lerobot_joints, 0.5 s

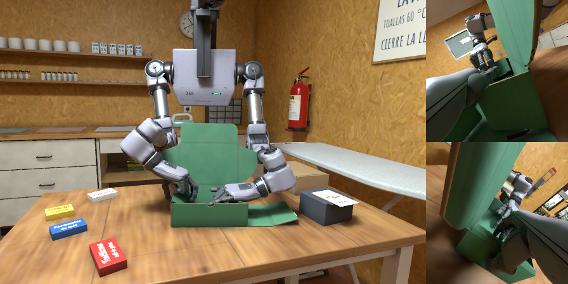R joints 26 -12 84 38 -106 -76, 512 -45 55, -1 17 -99, -6 98 17, 50, tips 15 14 124, 23 79 125, 5 79 126, -11 40 66, -27 38 60. L joints 21 3 77 68 -91 -71, 503 86 10, -7 -48 -87, -20 86 -46, 0, tips 55 -100 81, 23 -78 125, 5 -66 126, -13 -68 121, -44 -122 86. Torso joints 458. Base. Camera 1299 66 380, -98 -2 -17, -2 100 2
{"right_j1.pos": 26.4, "right_j2.pos": -11.7, "right_j3.pos": 84.1, "right_j4.pos": 38.0, "right_j5.pos": -105.7, "right_j6.pos": -76.2, "right_grip.pos": 52, "right_thumb_x.pos": 15.0, "right_thumb_y.pos": 13.9, "right_thumb_z.pos": 124.0, "right_index_x.pos": 23.4, "right_index_y.pos": 79.4, "right_index_z.pos": 125.5, "right_middle_x.pos": 5.0, "right_middle_y.pos": 79.1, "right_middle_z.pos": 125.9, "right_ring_x.pos": -11.3, "right_ring_y.pos": 40.1, "right_ring_z.pos": 66.3, "right_little_x.pos": -27.0, "right_little_y.pos": 37.6, "right_little_z.pos": 59.9, "left_j1.pos": 21.0, "left_j2.pos": 2.9, "left_j3.pos": 77.2, "left_j4.pos": 67.8, "left_j5.pos": -90.6, "left_j6.pos": -70.9, "left_grip.pos": 0, "left_thumb_x.pos": 55.2, "left_thumb_y.pos": -100.2, "left_thumb_z.pos": 80.7, "left_index_x.pos": 23.3, "left_index_y.pos": -77.9, "left_index_z.pos": 125.1, "left_middle_x.pos": 5.0, "left_middle_y.pos": -66.4, "left_middle_z.pos": 125.9, "left_ring_x.pos": -12.6, "left_ring_y.pos": -67.5, "left_ring_z.pos": 121.3, "left_little_x.pos": -44.2, "left_little_y.pos": -121.9, "left_little_z.pos": 85.6, "t1.pos": 458.1, "forward.pos": 0.0, "left.pos": 0.0, "turn_left.pos": 0.0}

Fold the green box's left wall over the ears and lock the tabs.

{"right_j1.pos": 26.1, "right_j2.pos": -11.7, "right_j3.pos": 84.6, "right_j4.pos": 37.9, "right_j5.pos": -105.9, "right_j6.pos": -76.1, "right_grip.pos": 50, "right_thumb_x.pos": 15.1, "right_thumb_y.pos": 15.6, "right_thumb_z.pos": 123.6, "right_index_x.pos": 23.6, "right_index_y.pos": 79.1, "right_index_z.pos": 125.5, "right_middle_x.pos": 5.0, "right_middle_y.pos": 78.1, "right_middle_z.pos": 124.9, "right_ring_x.pos": -11.3, "right_ring_y.pos": 40.2, "right_ring_z.pos": 66.6, "right_little_x.pos": -27.0, "right_little_y.pos": 37.5, "right_little_z.pos": 60.1, "left_j1.pos": 20.6, "left_j2.pos": 2.6, "left_j3.pos": 76.4, "left_j4.pos": 67.3, "left_j5.pos": -90.6, "left_j6.pos": -70.9, "left_grip.pos": 0, "left_thumb_x.pos": 53.2, "left_thumb_y.pos": -98.2, "left_thumb_z.pos": 83.7, "left_index_x.pos": 23.2, "left_index_y.pos": -78.0, "left_index_z.pos": 125.4, "left_middle_x.pos": 5.0, "left_middle_y.pos": -68.1, "left_middle_z.pos": 124.7, "left_ring_x.pos": -12.7, "left_ring_y.pos": -67.5, "left_ring_z.pos": 121.3, "left_little_x.pos": -44.5, "left_little_y.pos": -121.9, "left_little_z.pos": 85.5, "t1.pos": 457.5, "forward.pos": 0.0, "left.pos": 0.0, "turn_left.pos": 0.0}
